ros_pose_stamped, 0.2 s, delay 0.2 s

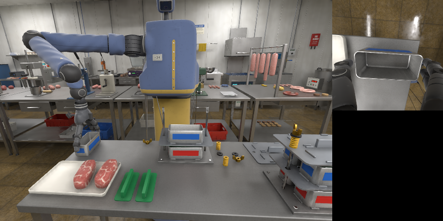R 516 -393 59, 0 -1 -100, -100 -9 0, 152, tips 0 -102 171, 15 101 172, -15 101 172. Base. Camera 1257 168 485, -94 -15 -31, -15 99 -2
pose: {position: {x: 0.5155, y: -0.3925, z: 0.0592}, orientation: {x: 0.738, y: -0.675, z: 0.003, w: 0.003}}
gripper: {position: 0.1523}
thumb: {thumb_x: 0.0000, thumb_y: -0.1016, thumb_z: 0.1710}
index: {index_x: 0.0152, index_y: 0.1005, index_z: 0.1722}
middle: {middle_x: -0.0152, middle_y: 0.1005, middle_z: 0.1721}
base: {forward: 0.0000, left: 0.0000, turn_left: 0.000}

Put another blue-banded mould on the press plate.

pose: {position: {x: 0.5148, y: -0.3925, z: 0.0579}, orientation: {x: 0.738, y: -0.675, z: 0.004, w: 0.001}}
thumb: {thumb_x: 0.0000, thumb_y: -0.0991, thumb_z: 0.1725}
index: {index_x: 0.0152, index_y: 0.0982, index_z: 0.1736}
middle: {middle_x: -0.0152, middle_y: 0.0986, middle_z: 0.1736}
base: {forward: 0.0000, left: 0.0001, turn_left: 0.000}
